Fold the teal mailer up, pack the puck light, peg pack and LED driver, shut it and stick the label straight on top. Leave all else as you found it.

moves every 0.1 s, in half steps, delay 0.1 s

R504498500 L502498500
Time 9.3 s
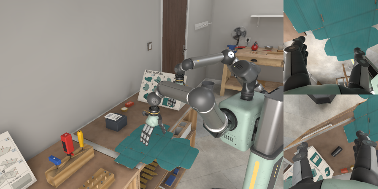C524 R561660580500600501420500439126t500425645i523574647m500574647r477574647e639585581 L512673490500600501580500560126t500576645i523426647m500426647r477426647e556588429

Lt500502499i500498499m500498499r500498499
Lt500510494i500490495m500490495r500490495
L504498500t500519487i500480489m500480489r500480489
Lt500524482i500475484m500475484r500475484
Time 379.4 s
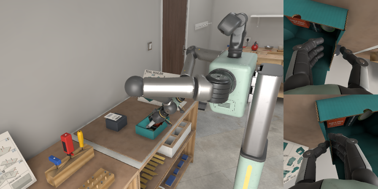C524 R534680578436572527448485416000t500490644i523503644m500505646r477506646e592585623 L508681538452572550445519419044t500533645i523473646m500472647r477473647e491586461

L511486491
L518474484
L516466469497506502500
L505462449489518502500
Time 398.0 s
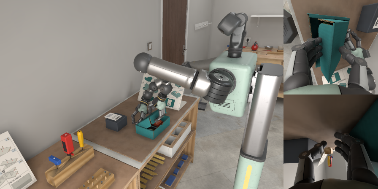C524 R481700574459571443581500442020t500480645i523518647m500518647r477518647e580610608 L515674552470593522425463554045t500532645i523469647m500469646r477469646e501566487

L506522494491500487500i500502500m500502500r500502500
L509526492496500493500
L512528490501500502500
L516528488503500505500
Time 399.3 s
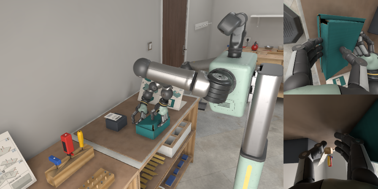C524 R481700574459571443581500442020t500480645i523518647m500518646r477518647e580610608 L520684549476596517422471556045t500533645i523471646m500471647r477471647e500573489

L521518489495502492500m500499500r500499500
L516520492497502495500
Ri500502500 L512520492
L508518495
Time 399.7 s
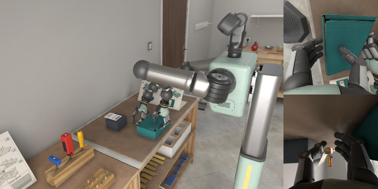C524 R481700574459571443581500442020t500480645i523518647m500518646r477518647e580610609 L524688547482597513421477557043t500531645i523470646m500470647r477470647e500576489

L507518496
R503500501 L503510498
hold
hold
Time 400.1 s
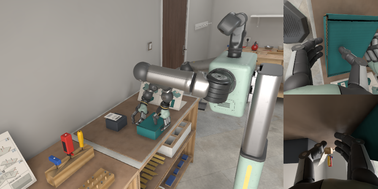C524 R481700574459571443581500442020t500480645i523518646m500518646r477518647e580610609 L524690546482597513421478558043t500531645i523470646m500470647r477470647e500578490

R507482526500496500500t500496501i500506501m500504501r500504500 L501476497t500496500i500503500m500504500r500504500e500482496
R513462554500494500500t500492501i500511501m500508501r500507500 L497450492t500493500i500507500m500507500r500507500e499462487
R528440565t500489500i500511500m500511500r500510500 L491428482t500491500i500510500m500511500r500511500e496444467
R546428565t500488500i500510500m500512500r500512500e542446554 L486418466t500489500i500511500m500512500r500512500e493442448
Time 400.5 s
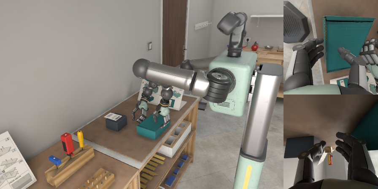C524 R483695581460571442583500444028t500476645i523525647m500522647r477522647e581607610 L524684545482598513421478558035t500527645i523474646m500475647r477475647e500573489

R559418569t500487500i500510500m500512500r500512500 L477418446497498495500t500497500i500501500m500501499r500501499
R565416565501502497500t500487500i500510500m500512500r500512500 L470432424492496488500t500491497i500504499m500505498r500505498
R577426553501514487500t500488500i500510500m500511500r500511500 L465446411489496486500t500499500i500501500m500502500r500502500
R586428545504528476500 L459450403489498486500t500496501i500504501m500504501r500504501
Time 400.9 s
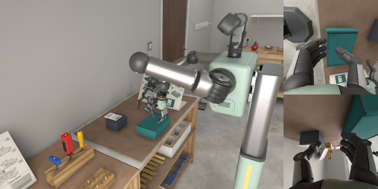C524 R497678596460572443581499441055t500463645i523536647m500536647r477536647e594594624 L518667532487599510419484557019t500519644i523480646m500482646r477482646e496562472

R598436535507538470500 L458460401491498487500i500504501m500503501r500503501e496484386
R605438530506544465500 L454470399492498488500i500504500m500503500e503488386
R608444524506544465500 L453476400491498489500t500489496i500507498m500507498r500507498
R610450520506542465500 L454480406491498489500t500499500i500502500m500501500r500501500
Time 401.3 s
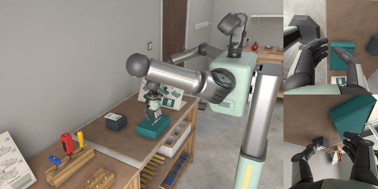C524 R518665604462582458558486420067t500457645i523541647m500542647r477542647e616582634 L508659510496600503418495557014t500516645i523485647m500485647r477485647e495557445

R615462512506540465500 L471490443
R619470505506538468500e570472505 L490498480
R623474500505538471500e569476501
R618478498503534472500
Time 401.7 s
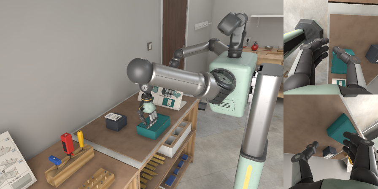C524 R544657606472592472527480406067t500457645i523542647m500542647r477542647e634575636 L502658500501600500417500556011t500515645i523486647m500486647r477486647e497558432

R574488498503520482500
R524496497502506492500
hold
hold
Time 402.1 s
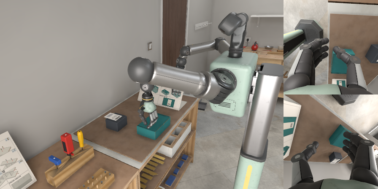C524 R556655606478595477513479403067t500457645i523542647m500542647r477542647e644573636 L503658500500600500417500556011t500515645i523486647m500486647r477486647e497558432

hold
hold
R504496500 L503496498
hold
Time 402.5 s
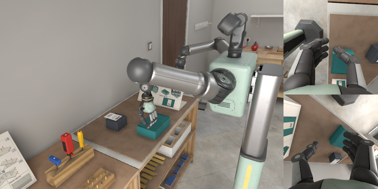C524 R556655606479595477513479403067t500457645i523542647m500542647r477542647e643573636 L503658500500600500417500556011t500515645i523486647m500486647r477486647e497558432

R502498499
hold
hold
L503498498
B500499502
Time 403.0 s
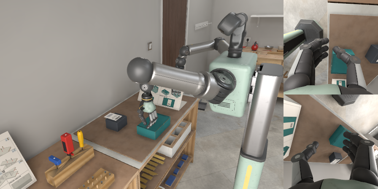C524 R556655606479595477513479403067t500457645i523542647m500542647r477542647e644573636 L503658500500600500417500556011t500515645i523486647m500486647r477486647e497558432

B501498508
B501497517
B502495527
B503493535
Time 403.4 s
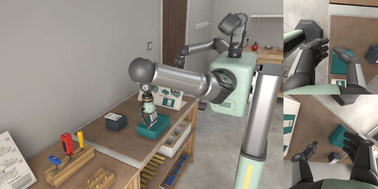C524 R554655605479595476515479403067t500457645i523542647m500542647r477542647e640573638 L503657498500600500416500554011t500515645i523486647m500486647r477486647e499558430

B504491543
B504489550
B504488558
B505487565
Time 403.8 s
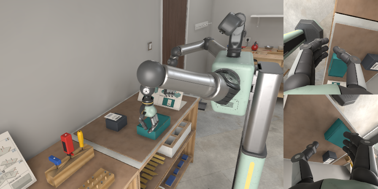C524 R540655600482595474527479406067t500457645i523542647m500542647r477542647e622573643 L503658487500600500410500543011t500515645i523486647m500486647r477486647e508558418

B506486569
B506485572
B506484577
B507484579
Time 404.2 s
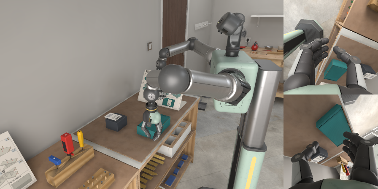C524 R521655587488595471546479414067t500457645i523542647m500542647r477542647e591573645 L508657468500600500403500523011t500515645i523486647m500486647r477486647e527558402

B507484580
B507484579
B507484579
B507484578
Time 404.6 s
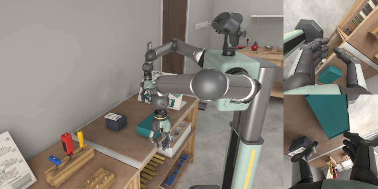C524 R502655566496595469566479428067t500457645i523542647m500542647r477542647e556573641 L518657449500600500400500499011t500515645i523486647m500486647r477486647e552558389

B506485574
B506485572
B505487566
B505488562
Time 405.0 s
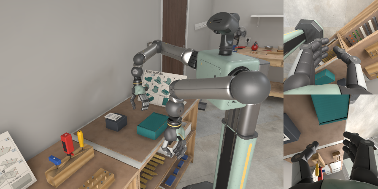C524 R489655544503595469581479445067t500457645i523542647m500542647r477542647e524573629 L531658433500600500403500476011t500515645i523486647m500486647r477486647e578558383

B504489554
B504490546
B503492540
B502494531
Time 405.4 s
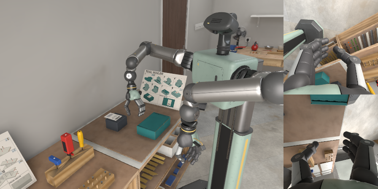C524 R483655525508595470589479459067t500457645i523542647m500542647r477542647e504573615 L544658423500600500408500460011t500515645i523486647m500486647r477486647e598558382

B501495522
B501497512
hold
hold
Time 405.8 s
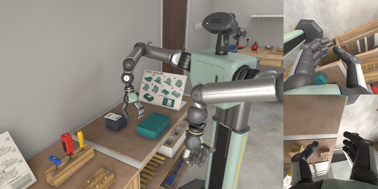C524 R481655517511595470592479466067t500457645i523542647m500542647r477542647e495573608 L549657420500600500412500453011t500515645i523486647m500486647r477486647e607558383

hold
hold
R472502542495506497500
R444508583488510493500
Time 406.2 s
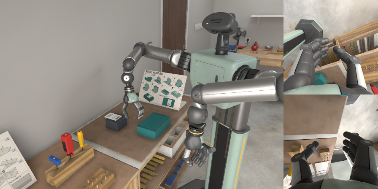C524 R480655518511595470591479466067t500457645i523542647m500542647r477542647e495573608 L549657420500600500412500453011t500515645i523486647m500486647r477486647e607558383

R432512604485514494500
R431512603485514494500
R434510596486512492500
R435510592488512493500
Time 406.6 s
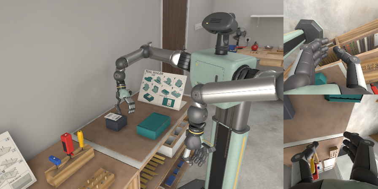C524 R465658540512590458586469460067t500457645i523542647m500542647r477542647e505580623 L549657421500600500412500453011t500515645i523486647m500486647r477486647e607558383

R442516582489510496500
R449522575492510498500e506504506
R455524569495508497500e494500494
R455524564495506497500e486500485
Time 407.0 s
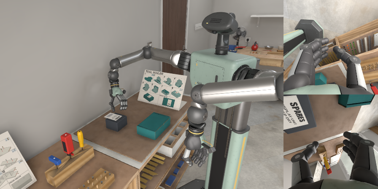C524 R452662558512586450582462456067t500457645i523542647m500542647r477542647e509583627 L549657420500600500412500453011t500515645i523486647m500486647r477486647e607558383

R456528562495506497500e480502482
R458528563494506499500
R458526563494506499500
R458526563495506497500
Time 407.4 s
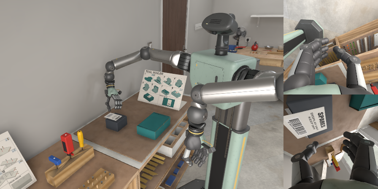C524 R442668572512583445579458455067t500457645i523542647m500542647r477542647e506584624 L549657420500600500412500453011t500515645i523486647m500486647r477486647e607559383

R459528562495506497500
R460526558495506497500
R476514535
hold
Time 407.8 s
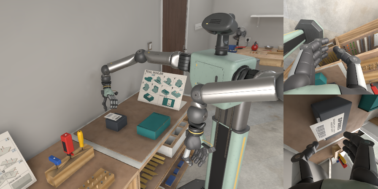C524 R433674585512580441576454454067t500457645i523542647m500542647r477542647e497586613 L549657420500600500412500453011t500515645i523486647m500486647r477486647e607558383

hold
hold
hold
hold
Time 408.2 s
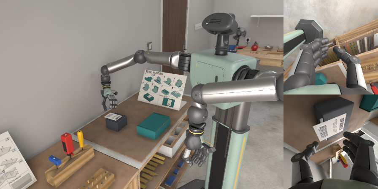C524 R432674586512580441576454453067t500457645i523542647m500542647r477542647e496587612 L549657420500600500412500453011t500515645i523486647m500486647r477486647e607558383

R502498497
R502498497
R502498497
hold
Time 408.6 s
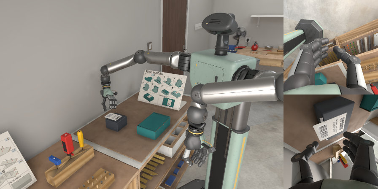C524 R432675585512580441576454453067t500457645i523542647m500542647r477542647e496587612 L549657420500600500412500453011t500515645i523486647m500486647r477486647e607558383

hold
hold
R505524496
R504548493
R507552492
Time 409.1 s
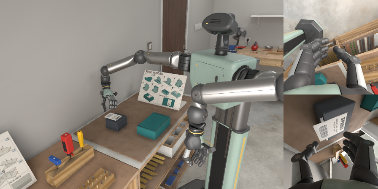C524 R432677585512580441576454453067t500457645i523542647m500542647r477542647e496588611 L549657420500600500412500453011t500515645i523486647m500486647r477486647e607558383

R510542490
R518528489
R522514489
R522500489
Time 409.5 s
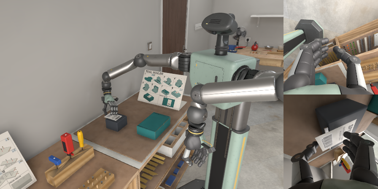C524 R434687583513580441576454453067t500457645i523542647m500542647r477542647e496594611 L549657420500600500412500453011t500515645i523486647m500486647r477486647e607558383

R520492488
R514484492
R507478495
R504474497
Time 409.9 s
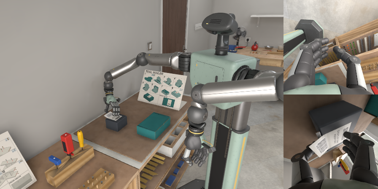C524 R437686581512580441576454453067t500457645i523542647m500542647r477542647e500592616 L549657420500600500412500453011t500515645i523486647m500486647r477486647e607558383

R503474499
R504484500
hold
hold
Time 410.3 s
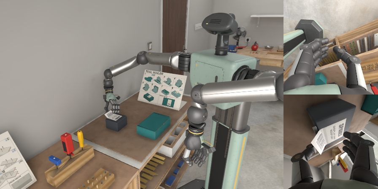C524 R437682581512580441576454453067t500457645i523542647m500542647r477542647e500590618 L549657420500600500412500453011t500515645i523486647m500486647r477486647e607558383

R503496499
Rt500502500i500498500m500498500r500499500
R500498500t500505500i500495500m500495500r500495500
R497498501t500509500i500491500m500491500r500492500
R496500503t500511500i500489500m500489500r500489500
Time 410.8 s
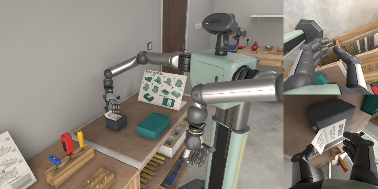C524 R437682581512580441576454453065t500458645i523540647m500540647r477541647e500590617 L549657420500600500412500453011t500515645i523486647m500486647r477486647e607558383

R498500503t500512500i500488500m500488500r500488500
R499500502t500512500i500488500m500488500r500488500
R498498503t500512500i500488500m500488500r500488500
R498500503t500513500i500488500m500488500r500488500
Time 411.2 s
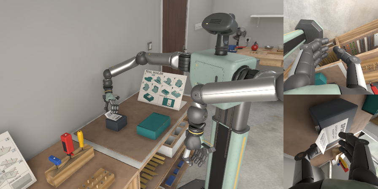C524 R436682582512580441576454453040t500469645i523527647m500528647r477528647e499591616 L549657420500600500412500453011t500515645i523486647m500486647r477486647e607558383

R498500503t500504499i500497499m500497499r500497499
R497500501t500515495i500492497m500492497r500492497
R497498501t500502500i500497500m500497500r500497500
R498498503t500501500i500499500m500500501r500499500
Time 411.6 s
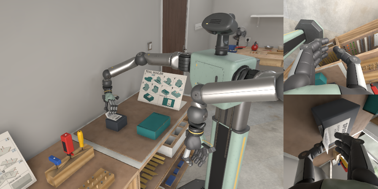C524 R435683582512580441576454453020t500480644i523518646m500518646r477519646e498591614 L549657420500600500412500453011t500515645i523486647m500486647r477486647e607558383

R498500503t500510497i500495499m500495499r500495499
R497500501t500499501i500499500m500499500r500499500
R497498501t500503500i500498500m500498500r500498500
R500498500t500509496i500494498m500494498r500494498
